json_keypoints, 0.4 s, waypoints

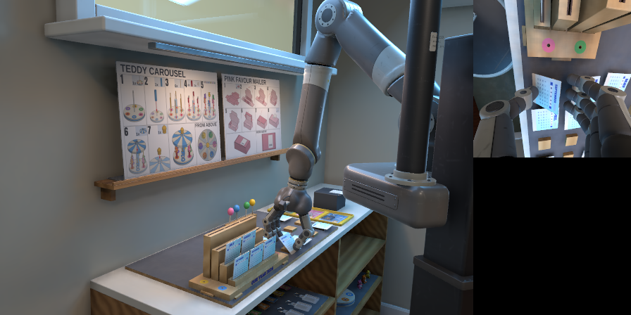R 434 173 43, 12 10 -99, 77 62 15, 51, tips 0 -38 176, 30 35 178, 0 36 178, -30 36 178. Base. Camera -671 697 478, 94 -30 -14, -30 -95 3
{"arm": {"points": [420.3, 161.5, 161.2, 407.0, 151.4, 37.2, 461.7, 195.4, 48.1], "thumb": [0.0, -38.2, 175.7], "index": [30.3, 35.5, 177.7], "middle": [0.0, 36.1, 177.7], "ring": [-30.3, 35.8, 177.8]}, "base": [0.0, 0.0, 0.000]}

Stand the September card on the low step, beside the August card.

{"arm": {"points": [414.4, 157.6, 160.8, 408.4, 152.9, 37.6, 452.7, 188.6, 47.6], "thumb": [0.0, -37.9, 175.7], "index": [30.3, 21.0, 177.8], "middle": [0.0, 21.6, 177.7], "ring": [-30.3, 20.3, 177.9]}, "base": [-0.1, 0.0, -0.001]}
